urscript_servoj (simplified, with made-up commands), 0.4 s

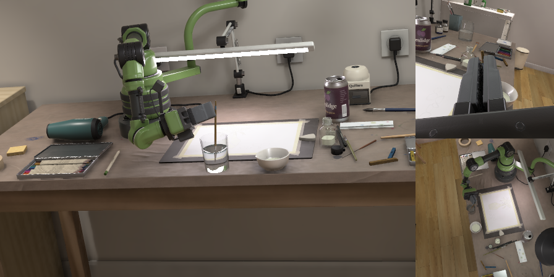R joints 30 83 78 46 130 -50, 384 -21 142, 47 85 23, 77 -52 37, 3. Camera 1765 -856 648, -81 48 -34, 54 83 -12
servoj([0.5224, 1.4482, 1.3642, 0.8114, 2.2637, -0.8720])
rq_move(246)

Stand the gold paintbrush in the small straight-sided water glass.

servoj([0.5247, 1.5204, 1.2760, 0.8197, 2.2556, -0.8505])
rq_move(239)
